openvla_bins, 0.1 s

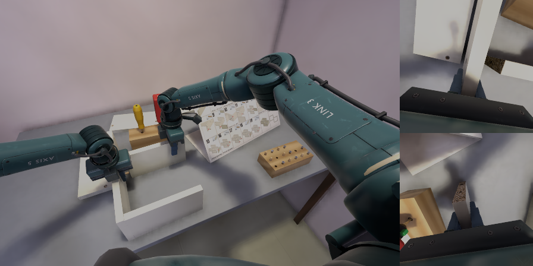R -98 60 686, -6 75 66, 41 62 -67, 18. L -262 149 607, -7 62 78, 92 -27 30, 18. Base. Head -22 42. Camera 578, 0 -74 -67

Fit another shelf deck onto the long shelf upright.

126 128 128 128 128 128 0 128 128 128 128 128 128 0 128 128 128 128 128
